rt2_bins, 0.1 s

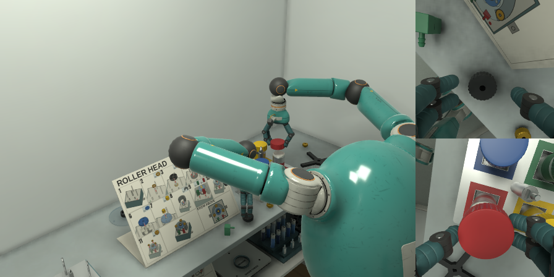R 496 -95 184, -4 0 -100, 89 46 -4, 49, tips 0 -33 145, 12 33 146, -12 34 146. L 357 169 59, 0 0 -100, 86 -51 0, 56, tips 0 37 145, 12 -36 146, -12 -36 146. Base. Camera -626 894 979, 76 -45 -46, -52 -85 -4

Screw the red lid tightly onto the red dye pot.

0 127 127 128 128 127 137 186 128 128 128 128 128 128 128 128 128 126 126 124 128 127 128 141 128 128 128 128 128 128 128 128 128 128 128 128
